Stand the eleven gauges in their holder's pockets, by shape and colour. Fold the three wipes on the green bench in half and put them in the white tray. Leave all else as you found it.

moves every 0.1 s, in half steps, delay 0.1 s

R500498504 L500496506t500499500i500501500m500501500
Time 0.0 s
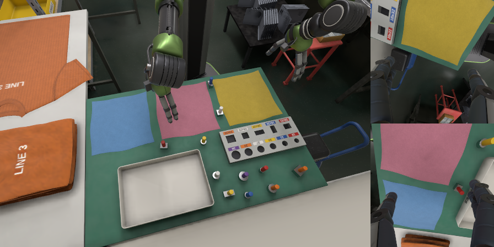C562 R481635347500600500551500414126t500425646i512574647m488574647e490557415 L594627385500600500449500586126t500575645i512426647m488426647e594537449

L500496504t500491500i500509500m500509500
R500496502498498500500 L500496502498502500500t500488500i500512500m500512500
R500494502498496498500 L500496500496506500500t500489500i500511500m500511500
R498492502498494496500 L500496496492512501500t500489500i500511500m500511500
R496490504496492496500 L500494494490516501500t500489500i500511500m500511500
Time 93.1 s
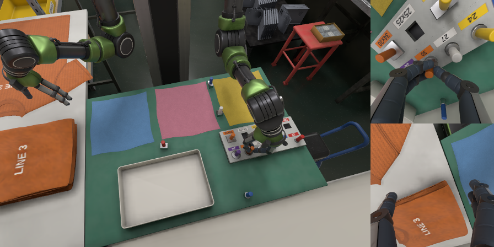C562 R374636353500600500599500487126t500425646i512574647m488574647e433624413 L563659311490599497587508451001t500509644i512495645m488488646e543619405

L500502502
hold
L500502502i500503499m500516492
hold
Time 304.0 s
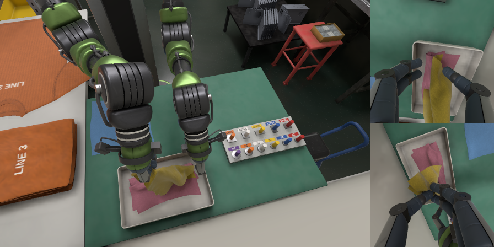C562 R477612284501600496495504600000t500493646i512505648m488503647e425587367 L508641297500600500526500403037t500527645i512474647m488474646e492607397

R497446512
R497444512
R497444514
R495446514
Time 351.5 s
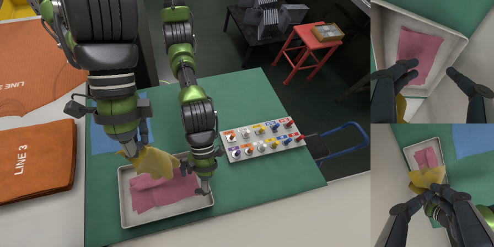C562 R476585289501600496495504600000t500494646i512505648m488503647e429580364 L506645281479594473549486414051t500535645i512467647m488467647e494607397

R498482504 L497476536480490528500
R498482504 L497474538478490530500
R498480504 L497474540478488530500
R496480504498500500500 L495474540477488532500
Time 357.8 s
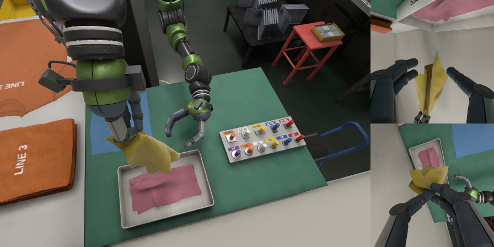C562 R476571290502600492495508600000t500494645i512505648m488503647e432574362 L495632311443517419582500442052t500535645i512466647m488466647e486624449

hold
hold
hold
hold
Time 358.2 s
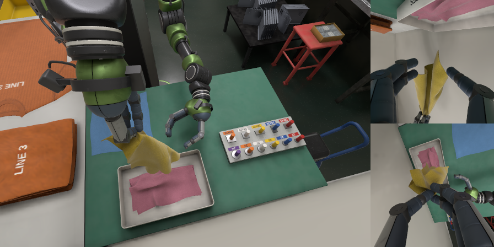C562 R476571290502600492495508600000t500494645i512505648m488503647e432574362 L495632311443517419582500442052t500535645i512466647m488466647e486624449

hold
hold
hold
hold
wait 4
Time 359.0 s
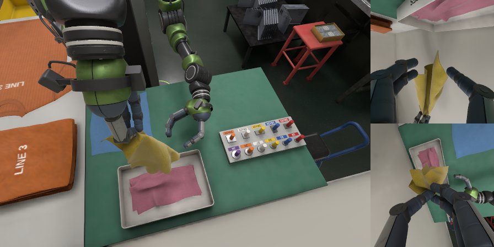C562 R476571290502600492495508600000t500494645i512505648m488503647e432574362 L495633311443517419582500442052t500535645i512466647m488466647e486624449

hold
hold
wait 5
L496500496
L495500490
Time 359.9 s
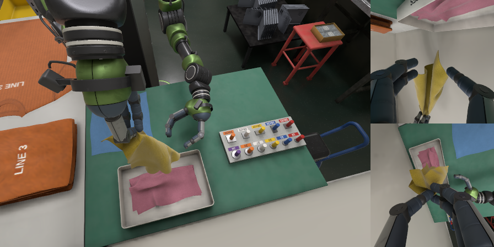C562 R476571290502600492495508600000t500494645i512505648m488503647e432574362 L495633311443517419582500442052t500535645i512466647m488466647e486624449

L492502479
L490504473
L486504469
L485506467
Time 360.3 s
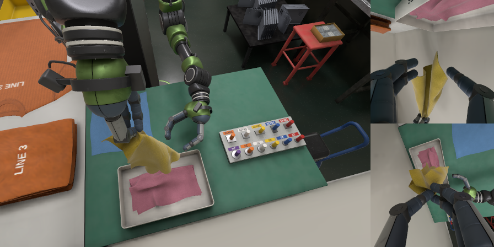C562 R476571290502600492495508600000t500494645i512505648m488503647e432574362 L494633308443517419582500442052t500535645i512466647m488466647e486624447

L483504467
L479506466
L476504468
L476504470
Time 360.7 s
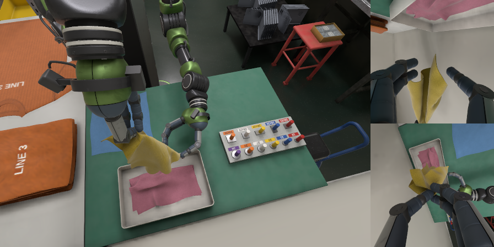C562 R476571290502600492495508600000t500494645i512505648m488503647e432574362 L491634302443517420582500442052t500535645i512466647m488466647e487624441

L480504476
L483504483
L491500489
hold
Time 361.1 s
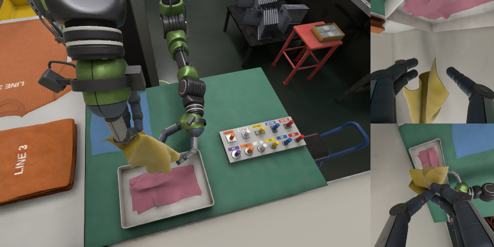C562 R476571290502600492495508600000t500494645i512505648m488503647e432574362 L489635298443517419582500442052t500535645i512466647m488466647e488623438

hold
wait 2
Lt500499500i500501500m500501500
Lt500495500i500505500m500505500
hold
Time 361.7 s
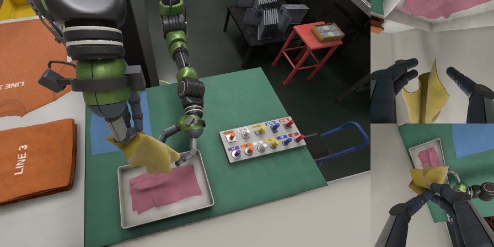C562 R476571290502600492495508600000t500494645i512505648m488503647e432574362 L488635298443517419582500442049t500534645i512468647m488467647e488623438

Lt500495500i500506500m500505500
Lt500495500i500506500m500505500
Lt500495500i500506500m500505500
Lt500495500i500506500m500505500
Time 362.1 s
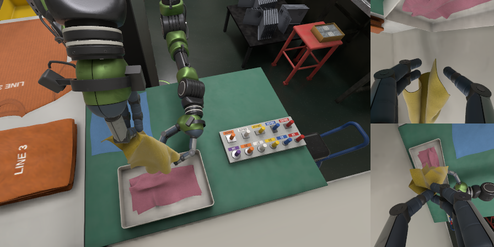C562 R476571290502600492495508600000t500494645i512505648m488503647e432574362 L488635298443517419582500442036t500527645i512475647m488474647e488623438

Lt500495500i500506500m500505500
Lt500495500i500506500m500505500
Lt500495500i500506500m500505500
Lt500495500i500506500m500505500
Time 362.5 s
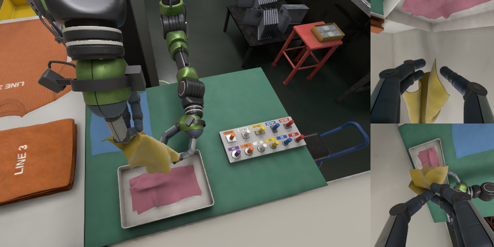C562 R476571290502600492495508600000t500494645i512505648m488503647e432574362 L488635298443517419582500442024t500521645i512481647m488479647e488623438

Lt500495500i500506500m500505500
Lt500495500i500506500m500505500
Lt500495500i500506500m500505500
Lt500495500i500506500m500505500
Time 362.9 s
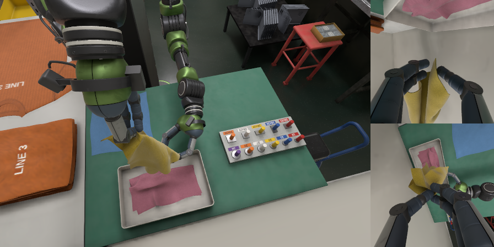C562 R476571290502600492495508600000t500494645i512505648m488503647e432574362 L488635298443517419582500442012t500515645i512488647m488485647e488623438

Lt500495500i500506500m500505500
Lt500495500i500506500m500505500
Lt500495500m500505500
Lt500495500i500504499m500505500
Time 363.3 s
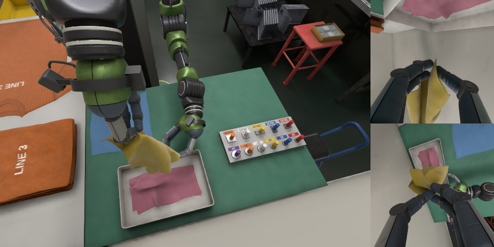C562 R476571290502600492495508600000t500494645i512505648m488503647e432574362 L488635298443517419582500442000t500509646i512495647m488491647e488623438

Lt500495500i500505499m500505500
Lt500494499m500506499
Lt500493499m500507499
Lt500498499m500507499
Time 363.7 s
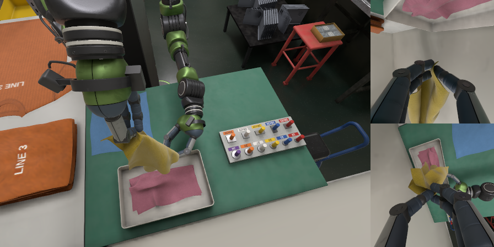C562 R476571290502600492495508600000t500494645i512505648m488503647e432574362 L488635298443517419582500442000t500508647i512495648m488494647e488623438

Lt500493497i500507497m500505498
Lt500486493i500512495m500509495
Lt500481490i500515493m500513493
Lt500481490
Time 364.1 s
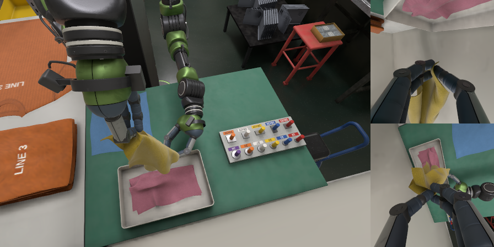C562 R476571290502600492495508600000t500494645i512505648m488503647e432574362 L488635298443517419582500442000t500507646i512497647m488495647e488623438

hold
Lt500482491
hold
hold
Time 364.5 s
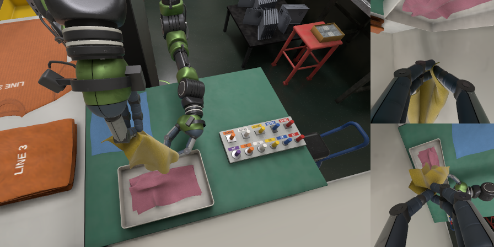C562 R476571290502600492495508600000t500494645i512505648m488503647e432574362 L488635298443517419582500442000t500507646i512497647m488495647e488623438

hold
hold
hold
hold
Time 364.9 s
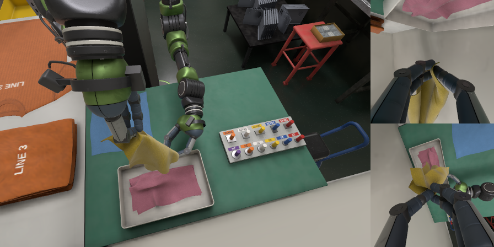C562 R476571290502600492495508600000t500494645i512505648m488503647e432574362 L488635298443517419582500442000t500507646i512497647m488495647e488623438

hold
hold
hold
hold
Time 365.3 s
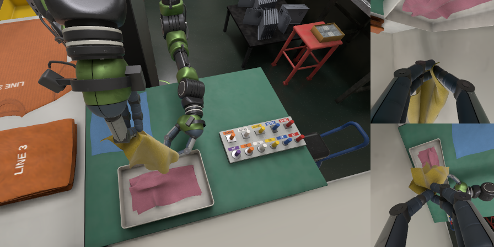C562 R476571290502600492495508600000t500494645i512505648m488503647e432574362 L488635298443517419582500442000t500507646i512497647m488495647e488623438

hold
hold
hold
hold
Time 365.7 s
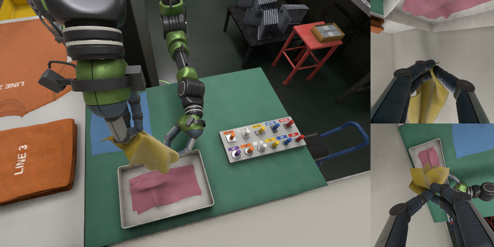C562 R476571290502600492495508600000t500494645i512505648m488503647e432574362 L488635298443517419582500442000t500507646i512497647m488495647e488623438

hold
hold
hold
hold
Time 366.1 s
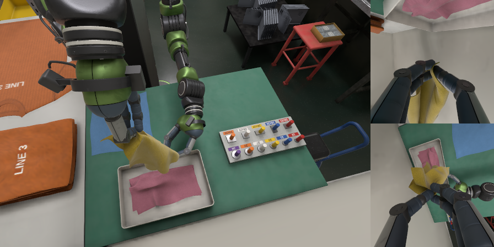C562 R476571290502600492495508600000t500494645i512505648m488503647e432574362 L488635298443517419582500442000t500507646i512497647m488495647e488623438

hold
hold
hold
hold
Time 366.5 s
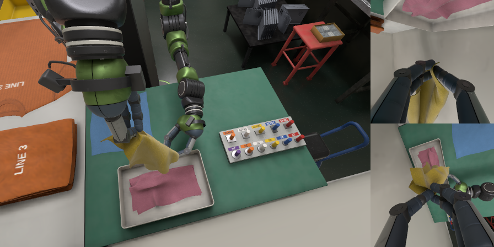C562 R476571290502600492495508600000t500494645i512505648m488503647e432574362 L488635298443517419582500442000t500507646i512497647m488495647e488623438

hold
hold
hold
hold
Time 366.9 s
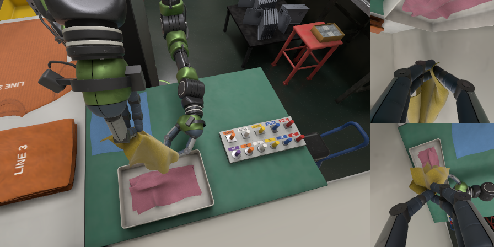C562 R476571290502600492495508600000t500494645i512505648m488503647e432574362 L488635298443517419582500442000t500507646i512497647m488495647e488623438

hold
hold
hold
hold
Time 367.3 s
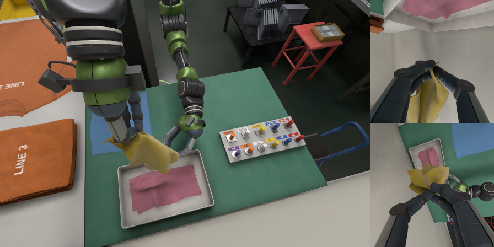C562 R476571290502600492495508600000t500494645i512505648m488503647e432574362 L488635298443517419582500442000t500507646i512497647m488495647e488623438

hold
hold
hold
hold
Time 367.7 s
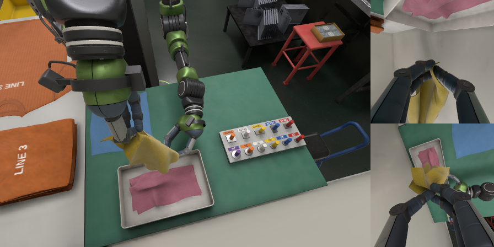C562 R476571290502600492495508600000t500494645i512505648m488503647e432574362 L488635298443517419582500442000t500507646i512497647m488495647e488623438

hold
hold
hold
hold
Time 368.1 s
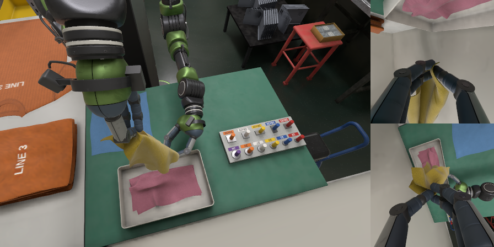C562 R476571290502600492495508600000t500494645i512505648m488503647e432574362 L488635298443517419582500442000t500507646i512497647m488495647e488623438

hold
hold
hold
hold
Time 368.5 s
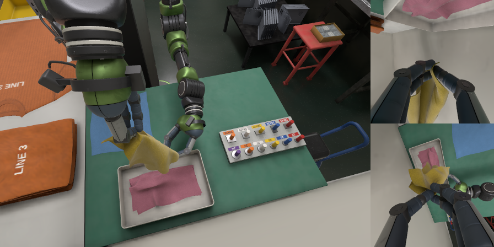C562 R476571290502600492495508600000t500494645i512505648m488503647e432574362 L488635298443517419582500442000t500507646i512497647m488495647e488623438

hold
hold
hold
hold
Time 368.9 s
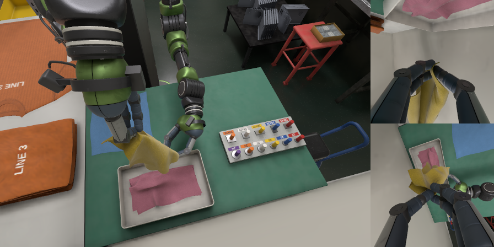C562 R476571290502600492495508600000t500494645i512505648m488503647e432574362 L488635298443517419582500442000t500507646i512497647m488495647e488623438

hold
hold
R494500504 L498496504502500498500
R492502505 L500492506502500496500
R483504507 L499484510505502492500
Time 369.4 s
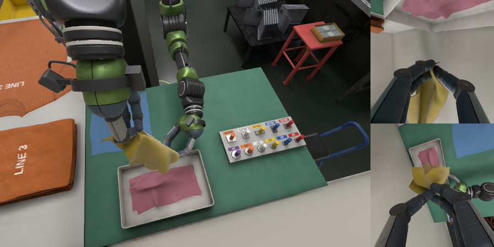C562 R476571290502600492495508600000t500494645i512505648m488503647e432574362 L488635298443518420582500442000t500507646i512497647m488495647e488623438

R477508508 L501478514507502489500
R469510510 L505470518509504485500
R463514513502500500500 L506464523514504481500
R457518515 L508456527516506477500
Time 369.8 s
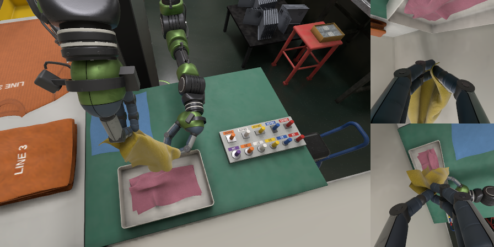C562 R472573291502600492495508600000t500494645i512505648m488503647e429578363 L489632300444525421581497441000t500507646i512497647m488495647e488624439

R453522516 L510450531518506473500
R450526518 L509446533518506471500
R450530520 L509442533520506472500
R452534522502502502500 L509440533520506470500
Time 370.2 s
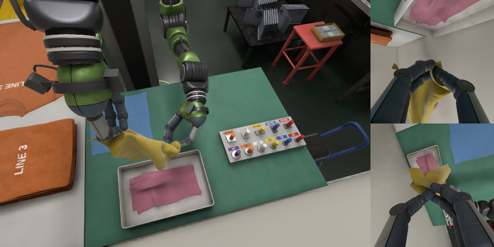C562 R465577294502600492495508600000t500494645i512505648m488503647e425584364 L491625305446540426578492438000t500507646i512497647m488495647e488624439

R454538524 L509438533520506470500
R458542525 L507440533520506470500
R462544525 L505438533520506470500
R468548526 L504436530520506470500
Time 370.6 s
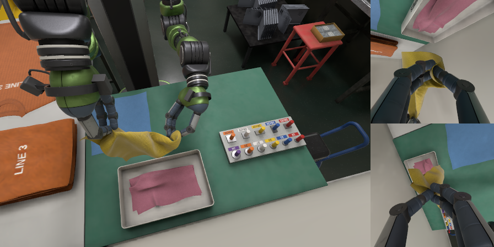C562 R459582297501600493496507600000t500494645i512505648m488503647e422589367 L492617309451554432575487435000t500507646i512497647m488495647e488623436

R474550528 L504436528520508470500
R478552528502502500500 L502434526522508470500
R484554529 L500434526522508470500
R488556527 L498434524522506470500
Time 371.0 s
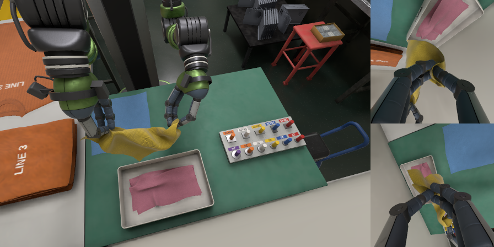C562 R455591301501600494497507600000t500494645i512505648m488503647e417598372 L493607314460570442569482430000t500507646i512497647m488495647e490621426

R492556527 L496434522520506470500
R494556528 L494434520520506470500
R496556528 L495432518520506470500
R496556528 L493434517522506470500
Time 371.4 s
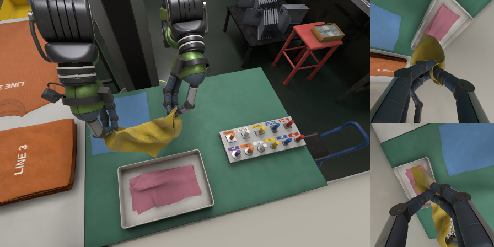C562 R453599305501600494497506600000t500494645i512505648m488503647e414602377 L493598317469581450564479426000t500507646i512497647m488495647e490618418

R496556528502502500500 L493434517522506470500
R496556526 L491434517520508470500
R496552526 L493436515520506472500
R496548524 L493440513518506473500
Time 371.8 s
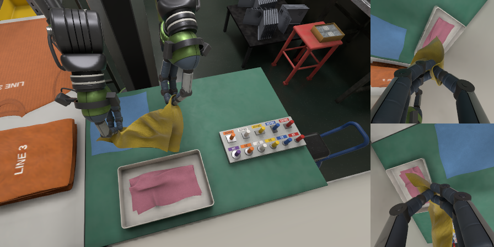C562 R453608309501600495498505600000t500494645i512505648m488503647e411607382 L493588320482590461558478422000t500507646i512497647m488495647e489612405

R496544524 L493446513518506475500
R496538520 L493454511516504479500
R497532518 L493462511511504483500
R499524512 L495470508509502487500
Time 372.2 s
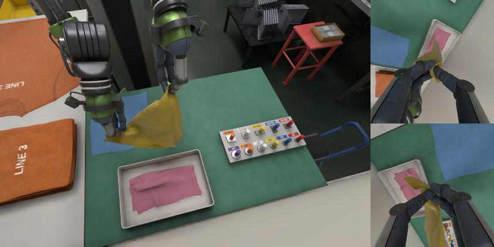C562 R453616312501600495498505600000t500494645i512505648m488503647e408611388 L492579322495596471552478418000t500507646i512497647m488495647e485605393

R499516510 L498480506507502491500
R500508506 L498488504
hold
hold
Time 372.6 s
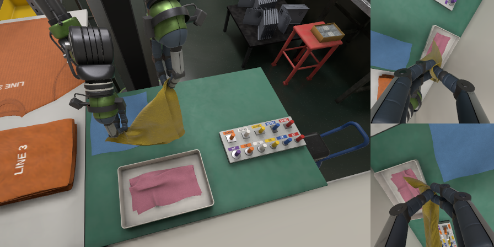C562 R453619313501600495498505600000t500494645i512505648m488503647e407612389 L492576323499597475550478416000t500507646i512498647m488495647e484603391

hold
hold
hold
L502498502
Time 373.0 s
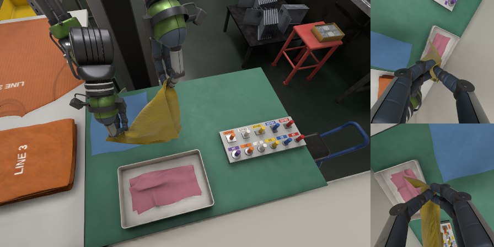C562 R453619313501600495498505600000t500494645i512505648m488503647e407612389 L492576323499597475550479416000t500507646i512498647m488495647e484603391

hold
hold
hold
hold
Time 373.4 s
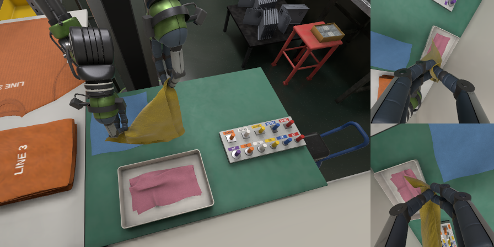C562 R453619313501600495498505600000t500494645i512505648m488503647e407612389 L492576323499597475550478416000t500507646i512498647m488495647e484603391

hold
hold
hold
hold
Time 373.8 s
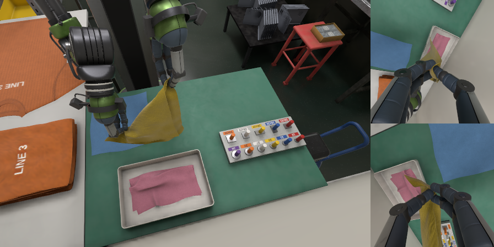C562 R453619313501600495498505600000t500494645i512505648m488503647e407612389 L492576323499597475550478416000t500507646i512498647m488495647e484603391

hold
hold
hold
hold
hold
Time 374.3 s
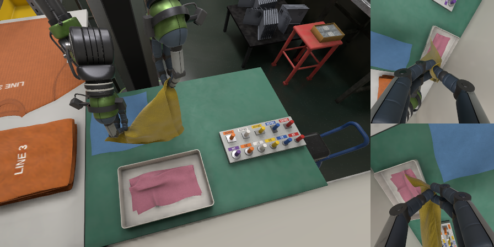C562 R453619313501600495498505600000t500494645i512505648m488503647e407612389 L492576323499597475550478416000t500507646i512498647m488495647e484603391

hold
hold
hold
hold
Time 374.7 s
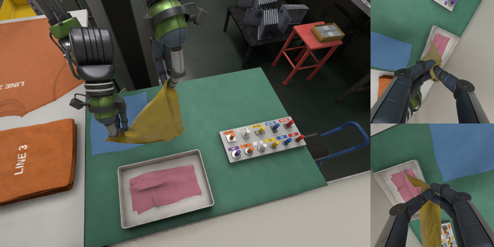C562 R453619313501600495498505600000t500494645i512505648m488503647e407612389 L492576323499597475550478416000t500507646i512498647m488495647e484603391

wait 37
Rt500514493i500486493m500487494
Rt500502497i500499496m500500497
Rt500483500i500518499m500517500
Rt500473501i500528499m500530500
Rt500472501i500526500m500528500
Rt500483500
